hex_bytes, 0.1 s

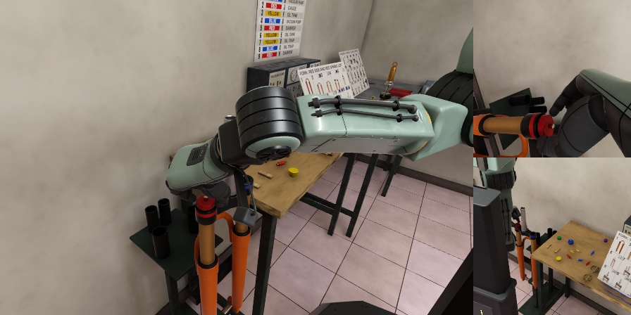R -53 316 404, 13 86 48, -97 1 24, 23, tips 19 27 148, 20 86 150, 8 53 79, -13 50 71. Base. Camera 622, 2 48 88, 100 -3 0

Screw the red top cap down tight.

8067FC8017447FF6CBCBE8008008008008008008007FF8208007FF811800800800
